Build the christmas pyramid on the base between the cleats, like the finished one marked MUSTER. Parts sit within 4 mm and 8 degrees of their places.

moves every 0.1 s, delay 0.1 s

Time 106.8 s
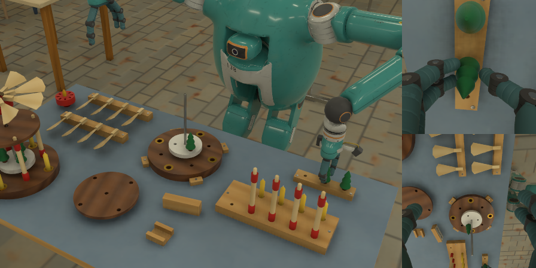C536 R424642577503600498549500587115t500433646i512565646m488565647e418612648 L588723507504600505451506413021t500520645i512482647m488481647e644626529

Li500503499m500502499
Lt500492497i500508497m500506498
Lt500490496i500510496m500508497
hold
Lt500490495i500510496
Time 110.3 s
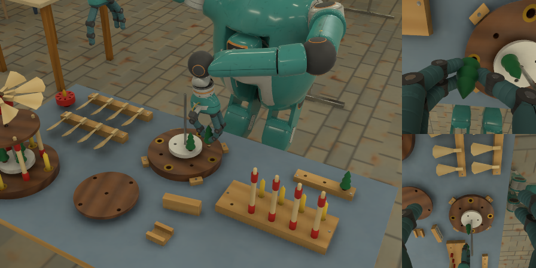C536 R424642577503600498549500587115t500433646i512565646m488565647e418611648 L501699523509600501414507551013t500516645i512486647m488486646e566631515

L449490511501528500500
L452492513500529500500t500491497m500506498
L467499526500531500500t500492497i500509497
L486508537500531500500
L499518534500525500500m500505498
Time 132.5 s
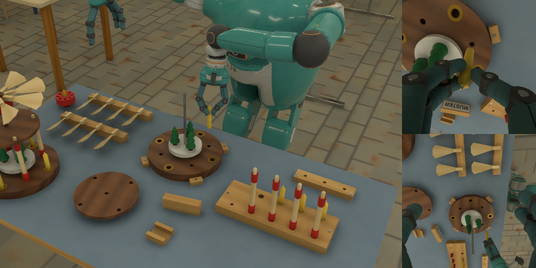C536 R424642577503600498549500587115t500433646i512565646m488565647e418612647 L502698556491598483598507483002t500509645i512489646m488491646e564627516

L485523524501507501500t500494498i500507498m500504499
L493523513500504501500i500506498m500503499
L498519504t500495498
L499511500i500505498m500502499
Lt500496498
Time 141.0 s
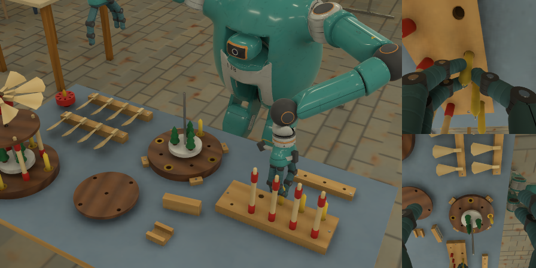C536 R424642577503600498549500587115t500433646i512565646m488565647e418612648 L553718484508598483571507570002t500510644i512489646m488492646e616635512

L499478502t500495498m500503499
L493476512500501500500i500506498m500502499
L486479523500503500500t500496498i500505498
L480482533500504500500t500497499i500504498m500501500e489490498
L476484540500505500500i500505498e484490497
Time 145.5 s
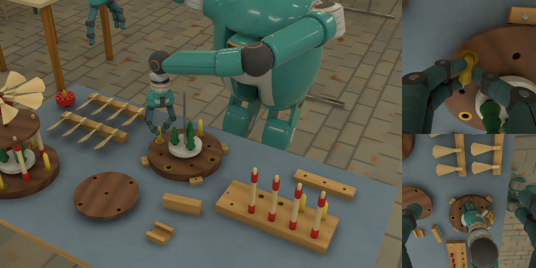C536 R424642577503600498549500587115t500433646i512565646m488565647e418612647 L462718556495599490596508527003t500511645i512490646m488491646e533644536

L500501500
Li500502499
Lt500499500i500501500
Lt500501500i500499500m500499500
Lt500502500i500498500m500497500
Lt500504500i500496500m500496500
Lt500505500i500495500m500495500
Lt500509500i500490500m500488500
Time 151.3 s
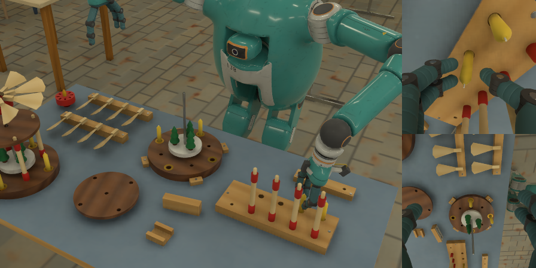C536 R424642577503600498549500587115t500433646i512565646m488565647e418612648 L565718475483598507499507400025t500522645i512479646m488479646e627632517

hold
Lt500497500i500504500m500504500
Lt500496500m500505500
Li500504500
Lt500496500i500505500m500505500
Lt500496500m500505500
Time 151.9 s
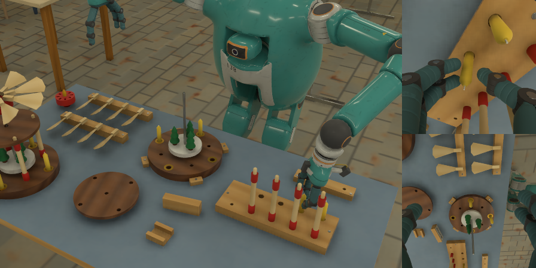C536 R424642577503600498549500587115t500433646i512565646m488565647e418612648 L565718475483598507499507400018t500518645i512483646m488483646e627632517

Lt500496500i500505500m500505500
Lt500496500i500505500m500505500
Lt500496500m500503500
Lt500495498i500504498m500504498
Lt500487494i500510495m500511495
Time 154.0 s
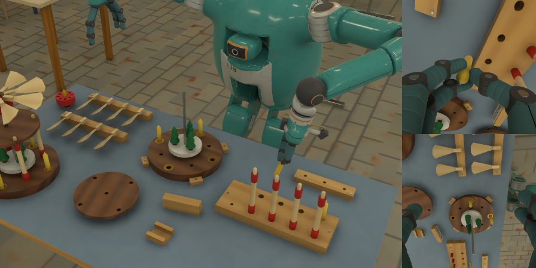C536 R424642577503600498549500587115t500433646i512565646m488565647e418612648 L552700500485598510475506403000t500507643i512489647m488498643e629625519

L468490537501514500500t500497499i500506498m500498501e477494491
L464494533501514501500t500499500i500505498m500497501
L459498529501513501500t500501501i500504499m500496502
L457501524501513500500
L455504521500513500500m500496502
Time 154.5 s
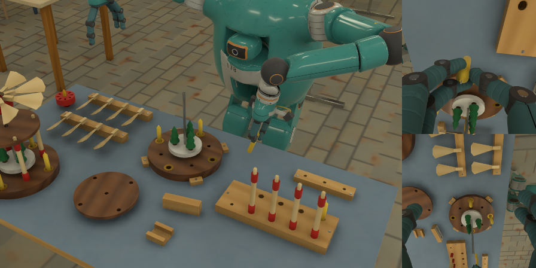C536 R424642577503600498549500587115t500433646i512565646m488565647e418612647 L532697518488598514451506413000t500508644i512488647m488497644e615624514

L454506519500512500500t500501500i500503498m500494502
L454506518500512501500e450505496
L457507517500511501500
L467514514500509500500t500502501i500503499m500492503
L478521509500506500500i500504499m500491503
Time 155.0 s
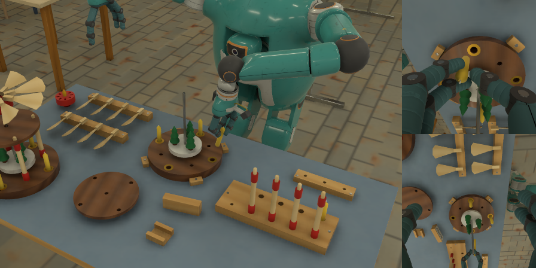C536 R424642577503600498549500587115t500433646i512565646m488565647e418612647 L508700528492598517432507427001t500509645i512487647m488496644e588628510

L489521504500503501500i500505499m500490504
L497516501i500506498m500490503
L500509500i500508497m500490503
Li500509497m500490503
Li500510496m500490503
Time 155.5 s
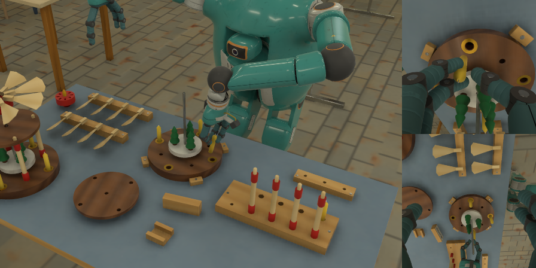C536 R424642577503600498549500587115t500433646i512565646m488565647e418612647 L504709530492598517429506429004t500511645i512485648m488493645e580633510

Li500510496m500489503
Li500511496m500489504
Li500512496m500489504
Lm500489504
Li500512495
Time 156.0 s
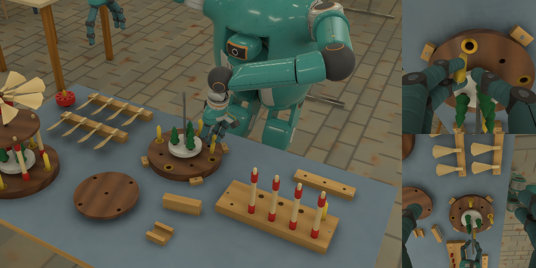C536 R424642577503600498549500587115t500433646i512565646m488565647e418612648 L504709530492598517429506429005t500511645i512487648m488491646e580633510

Li500512495m500489503
hold
Lm500493502
Li500501500m500501500
Li500495502m500506498
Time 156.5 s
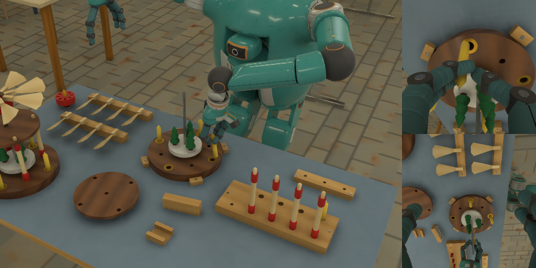C536 R424642577503600498549500587115t500433646i512565646m488565647e418612648 L504709530492598517429506429004t500511645i512499643m488480649e580633510

Li500492503m500508497
Li500492503m500507498
Lm500505499
hold
hold
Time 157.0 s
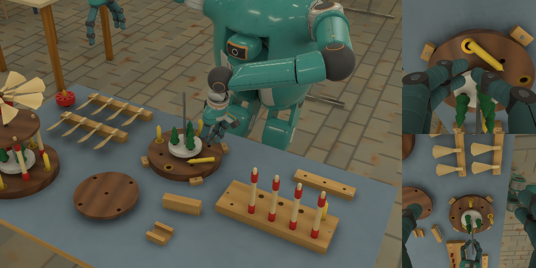C536 R424642577503600498549500587115t500433646i512565646m488565647e418612648 L504709530492598517429506429004t500511645i512491646m488489647e580633510

hold
hold
hold
hold
hold
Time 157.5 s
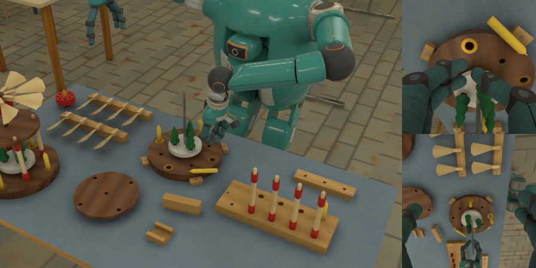C536 R424642577503600498549500587115t500433646i512565646m488565647e418612648 L504709530492598517429506429003t500511645i512491646m488490647e580633510

hold
hold
hold
hold
hold
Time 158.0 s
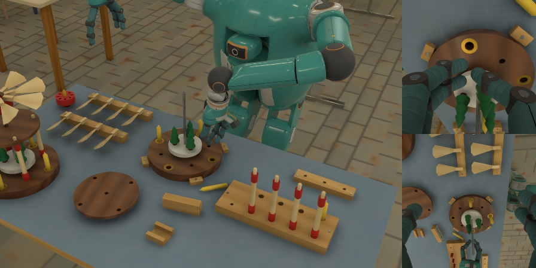C536 R424642577503600498549500587115t500433646i512565646m488565647e418612648 L504709530492598517429506429003t500511645i512491646m488490647e580633510

hold
hold
hold
hold
L499500493499512500500t500505500i500494500m500495500
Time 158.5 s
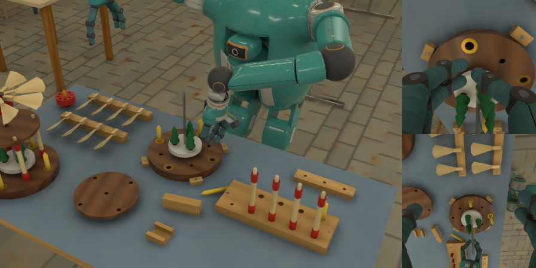C536 R424642577503600498549500587115t500433646i512565646m488565647e418612648 L504709530492598517429506429003t500511645i512491646m488490647e580633510

L499500486498525499500t500513500i500486500m500487500
L498500482497534499500t500513500i500486500m500487500
L498501479496542500500m500490500
L498501477496545500500
L498500477496545500500
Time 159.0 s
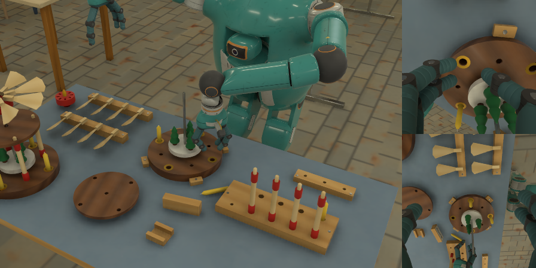C536 R424642577503600498549500587115t500433646i512565646m488565647e418612648 L503709521502599514402505479030t500524646i512477646m488477647e576635511

L497499476495546501500e490498503
L498500476495545502500e494497502
L498503478496546503500e498500501
L499507479497546503500
L499510480497545503500
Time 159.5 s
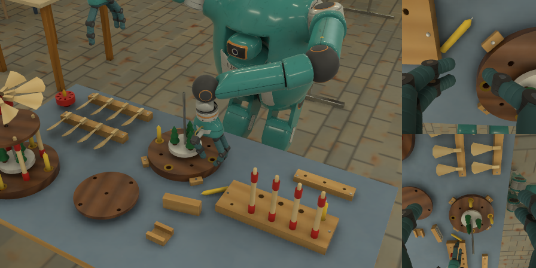C536 R424642577503600498549500587115t500433646i512565646m488565647e418612648 L502709508506600502421504561032t500525646i512476646m488476647e571636512

L499514481498543503500
L499521485499534503500
L500528490499524503500
L500526494499513502500
L500520497
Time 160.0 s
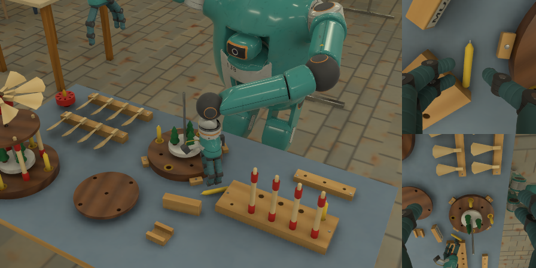C536 R424642577503600498549500587115t500433646i512565646m488565647e418612648 L502721500501600497471503596032t500525646i512476646m488476647e572642512

L500511500
L500503501500500500500
hold
hold
L501510500
L501520501500501500500
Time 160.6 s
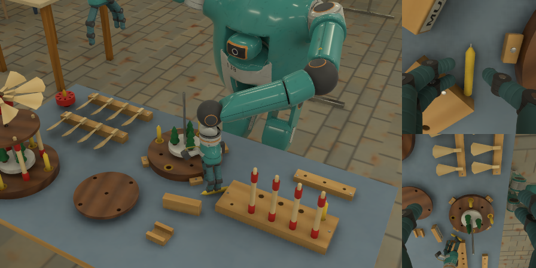C536 R424642577503600498549500587115t500433646i512565646m488565647e418611648 L502724500501600497473503596032t500525646i512476646m488476647e572645512

L501522501
L500515500
L500508500
L500503500
hold
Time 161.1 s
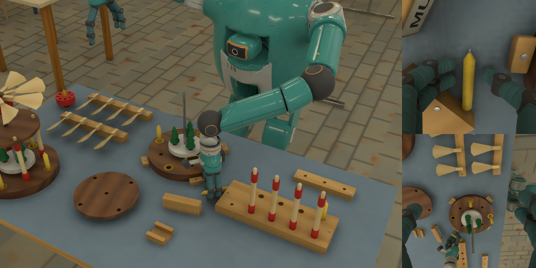C536 R424642577503600498549500587115t500433646i512565646m488565647e418611648 L502733500501600497474503596031t500525645i512476646m488476647e571650513

Lt500496500i500504500m500505500
hold
Lt500496500i500504500m500506500
Lt500495500i500504500m500506500
Li500504500m500506500
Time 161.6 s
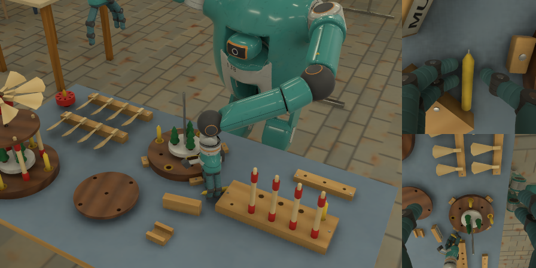C536 R424642577503600498549500587115t500433646i512565646m488565647e418612648 L502733500501600497474503596024t500522645i512480646m488481647e571650513

Lt500495500i500504500m500506500
Lt500495500i500504500m500506500
Lt500495500i500504500m500506500
Lt500495500i500504500m500506500
Lt500499500i500504500m500501499
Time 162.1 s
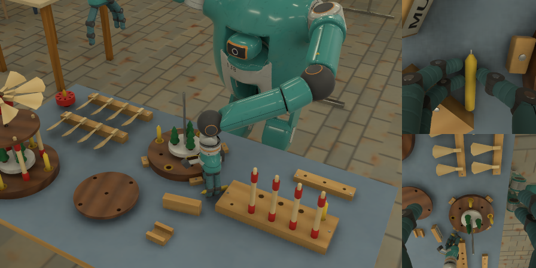C536 R424642577503600498549500587115t500433646i512565646m488565647e418611648 L502732500500600497474503596012t500517646i512485646m488489647e571650513

Li500504500
Lt500501499i500504500
Lt500498500i500500499m500502500
Lt500495499i500502499m500505499
Lt500491497i500504498m500507498
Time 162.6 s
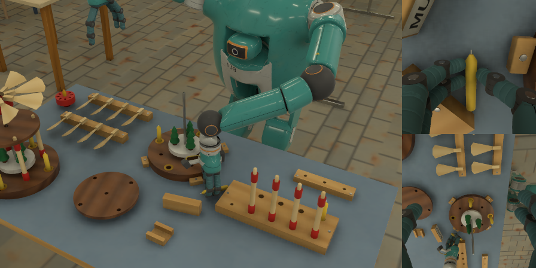C536 R424642577503600498549500587115t500433646i512565646m488565647e418612648 L502733500500600497474503596011t500517645i512488646m488489647e571650513

Lt500490496i500506498m500507497
Lm500507497
Lt500492497
hold
hold
L501491499
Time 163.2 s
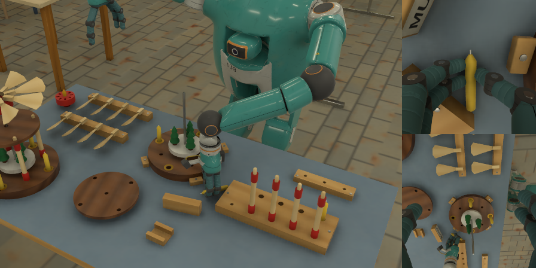C536 R424642577503600498549500587115t500433646i512565646m488565647e418611648 L502733500501600497474503596008t500515645i512488646m488490647e571650513

L502480501500500502500
L502473507501502512500
L504473514503505523500
L507474520503507532500
L508475524503507538500e578500500
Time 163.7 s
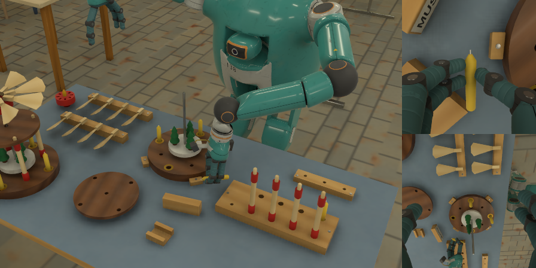C536 R424642577503600498549500587115t500433646i512565646m488565647e418611648 L503721504477597499479495598008t500515645i512488646m488490647e584645510

L508475525502506542500
L507476525499504541500
L506480521498502534500
L504485517498500527500
L502488515497499525500
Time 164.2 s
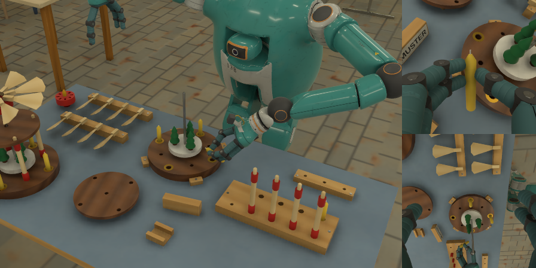C536 R424642577503600498549500587115t500433646i512565646m488565647e418612648 L505708517420560503494487599008t500515645i512488646m488490647e621649514

L502490516497500523500
L503493516496500521500
L503496515495499520500
L503498515495498520500
L503503514495497519500
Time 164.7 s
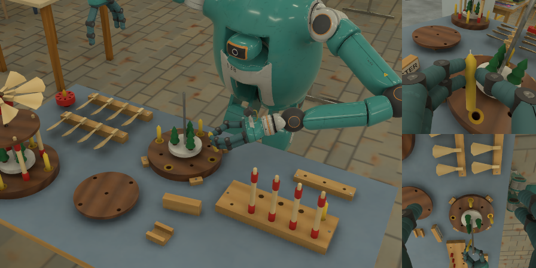C536 R424642577503600498549500587115t500433646i512565646m488565647e418612648 L506702526403524499498493600008t500515645i512488646m488490647e635673527

L503515514494497518500
L502521512495498514500t500493498m500508497
L501520506e498517516
L500515502e498504503
L500508500500500500500e499500499
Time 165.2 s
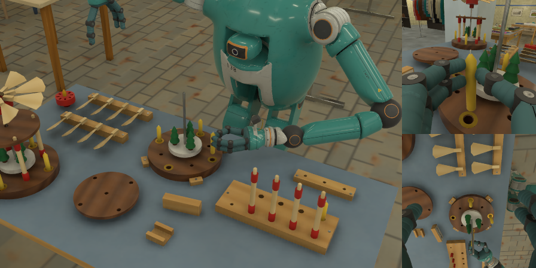C536 R424641577503600498549500587115t500433646i512565646m488565647e418612648 L507710531400500495495500600009t500515645i512489646m488490647e638695545

Le500500499
hold
hold
L498506501496500499500
L497512502492500498500
